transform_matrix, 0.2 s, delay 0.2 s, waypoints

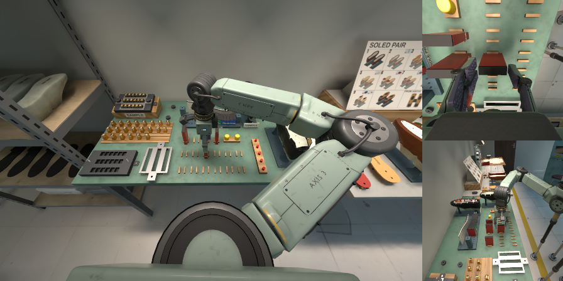R 599 33 87, 0 0 -100, -100 -3 0, 58. Base. Head 1 50. Camera 233 2 542, 64 1 -77, 2 -100 0
matrix: 0.026 -1.000 0.000 0.599 -1.000 -0.026 0.001 0.033 -0.001 0.000 -1.000 0.087; gripper: 0.058
base: 0.000 0.000 0.000
head: 0.020 0.878

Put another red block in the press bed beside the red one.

matrix: 0.026 -1.000 0.002 0.599 -1.000 -0.026 0.004 0.033 -0.003 -0.003 -1.000 0.079
